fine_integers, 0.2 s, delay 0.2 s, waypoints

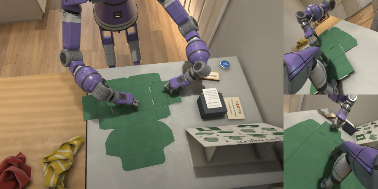R 497 -41 17, 1 1 -100, 11 99 1, 76, tips 16 -1 124, 21 90 125, 5 90 125, -12 93 122. L 455 230 10, 1 -11 -99, -3 99 -11, 34, tips 16 -12 109, 16 -78 108, 6 -44 75, -10 -40 66. Base. Camera 963 -50 1030, -45 9 -89, 21 98 -1
49724,-4061,1652,1769,31255,153,7560,1563,-57,12423,2131,9043,12548,458,8963,12485,-1243,9273,12165,45520,23014,977,-480,31322,-1725,3425,1568,-1170,10905,1619,-7808,10771,585,-4383,7460,-987,-4009,6646,0,0,0

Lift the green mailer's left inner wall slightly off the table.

49637,-4253,-127,1590,31351,102,7428,1363,647,12526,2099,9249,12549,251,9701,12686,-1248,9277,12170,45702,21443,3477,-607,31359,-1752,1796,1667,-1834,10560,1622,-7813,10766,587,-4413,7422,-985,-4009,6656,-5,-12,2
